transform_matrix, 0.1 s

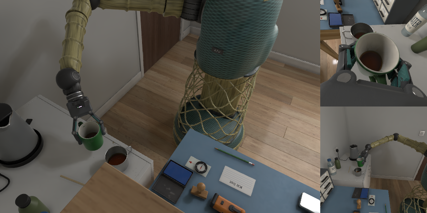R 887 -209 104, 36 66 -66, 88 -48 0, 77. Camera 1173 282 838, -56 -36 -74, -54 84 0
matrix: 0.316 0.877 0.361 0.887 0.580 -0.480 0.658 -0.209 0.750 0.001 -0.661 0.104; gripper: 0.077

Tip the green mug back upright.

matrix: 0.265 0.901 0.343 0.909 0.554 -0.433 0.711 -0.241 0.790 0.002 -0.614 0.090; gripper: 0.068
